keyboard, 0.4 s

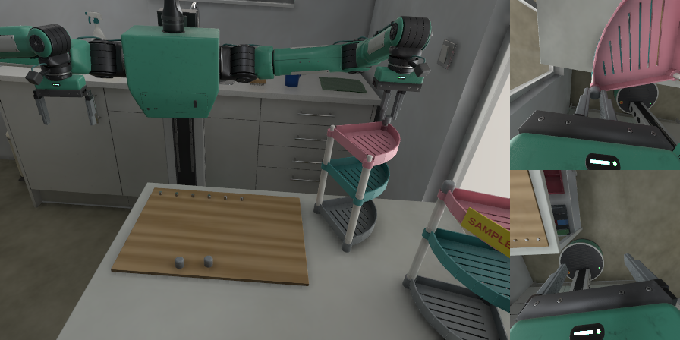R -493 396 882, 0 100 0, -100 0 -9, 110. L 378 330 870, 0 100 -1, -100 0 5, 19. Base. Camera 631, 3 52 86, 100 -5 0

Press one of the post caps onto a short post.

R> a1 w1 L> a2 f18 w1 x18
